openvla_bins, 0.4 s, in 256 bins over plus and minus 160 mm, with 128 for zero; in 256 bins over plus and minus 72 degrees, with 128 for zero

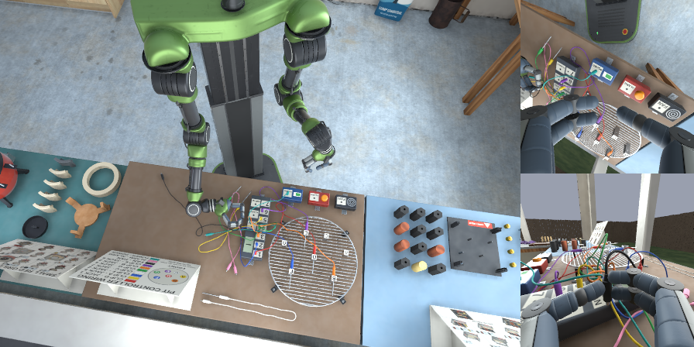R -75 210 1493, 85 48 -22, -53 74 -42, 4, tips 0 -11 125, 12 9 129, -12 11 129. L 229 -17 1438, -25 57 78, 94 -5 33, 22, tips 0 20 130, 12 -19 131, -12 -19 130. Base. Camera 2389, 0 -41 -91

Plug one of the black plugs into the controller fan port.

129 130 132 128 128 128 0 128 128 128 128 128 128 128 128 128 128 128 128 128 128 128 46 128 128 128 128 128 128 128 128 128 128 128 128
